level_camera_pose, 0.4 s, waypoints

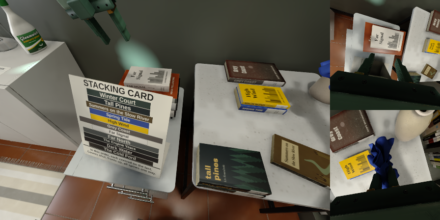R 543 230 333, 10 96 25, 96 -2 -29, 15. L -133 162 378, 28 93 23, 95 -24 -20, 55. Base. Head 9 52. Camera 1189, 0 78 62, 100 0 0
R636557333510596525596498471015 L467541345528593523595476480055 B500500500 E500500

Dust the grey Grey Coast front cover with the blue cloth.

R636557333510596525595498470008 B498462524
